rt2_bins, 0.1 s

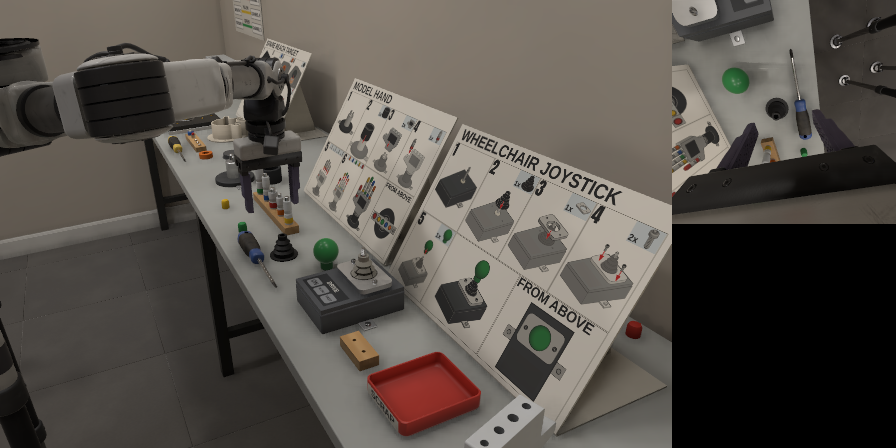R 609 -117 131, -1 1 -100, -99 17 1, 76. Base. Camera 172 -987 541, 50 75 -43, 82 -57 -4

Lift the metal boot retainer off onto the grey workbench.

0 133 106 130 128 128 128 79 128 128 128
